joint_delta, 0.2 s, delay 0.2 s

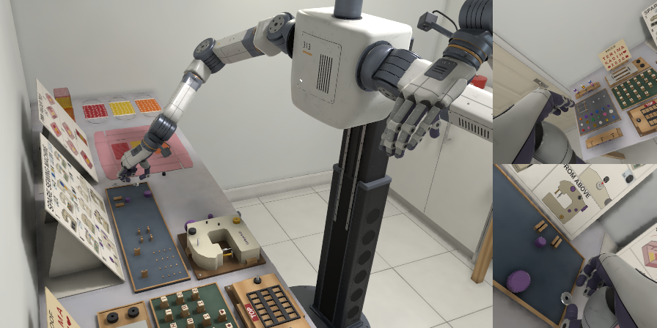R joints 36 64 -75 89 18 -40 65, 509 -441 23, -3 -18 -98, 99 -12 -1, 17, tips 17 25 106, 17 69 107, 6 44 74, -10 40 66, -22 39 60. L joints -49 74 100 122 96 -102 17, 320 473 535, 0 0 -100, -100 0 0, 96, tips 15 12 123, 21 -106 124, 4 -106 125, -13 -107 122, -28 -104 102. Torso joints 836. Base. Camera 939 921 859, -48 -74 -48, -85 53 4

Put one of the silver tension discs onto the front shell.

R487485502475483514510499t500500500i500500500m500500499r499500500l500500500 B500500500
